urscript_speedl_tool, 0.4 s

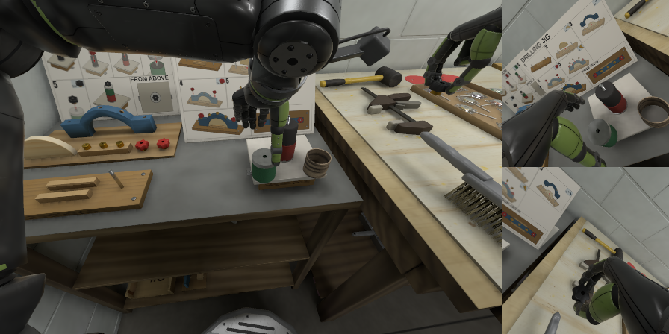R 391 151 397, 0 100 -1, -10 1 99, 27, tips 15 24 125, 24 67 125, 6 65 126, -10 43 55, -22 42 50. L 29 220 301, 0 100 1, 23 1 -97, 96, tips 15 12 123, 21 -106 124, 3 -106 125, -13 -107 121, -28 -105 102. Base. Head 7 45. Camera 321, 0 70 71, 100 0 0

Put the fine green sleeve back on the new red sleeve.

speedl(in_tool([0.000, 0.000, 0.000, 0.00, 0.00, 0.00]), a=5) # right
rq_move(223) # right
set_thumb([0.000, 0.000, 0.000]) # right
set_index([0.000, 0.000, 0.000]) # right
set_middle([0.000, 0.000, 0.000]) # right
set_ring([0.000, 0.000, 0.000]) # right
set_little([0.000, 0.000, 0.000]) # right
speedl(in_tool([0.000, 0.001, 0.005, 0.00, 0.00, 0.00]), a=5) # left
rq_move(0) # left
set_thumb([0.000, 0.000, 0.000]) # left
set_index([0.000, 0.000, 0.000]) # left
set_middle([0.000, 0.000, 0.000]) # left
set_ring([0.000, 0.000, 0.000]) # left
set_little([0.000, 0.000, 0.000]) # left
set_base([0.000, 0.000, 0.000])
set_head([0.00, 0.00])
